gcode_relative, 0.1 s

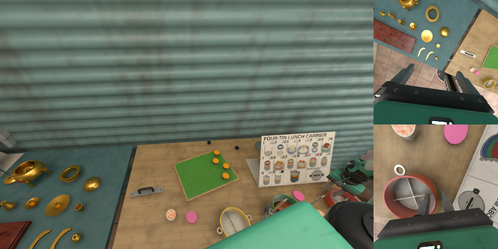R 187 -858 49, 0 0 -100, 99 16 0, 30. L 548 402 502, 0 0 -100, 0 -100 0, 110. Base. Head -20 40. Camera 133 -31 788, 72 -26 -65, -34 -94 0

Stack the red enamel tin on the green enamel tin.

T1 G91 G1 X-0.9 Y-0.1 Z-2.4
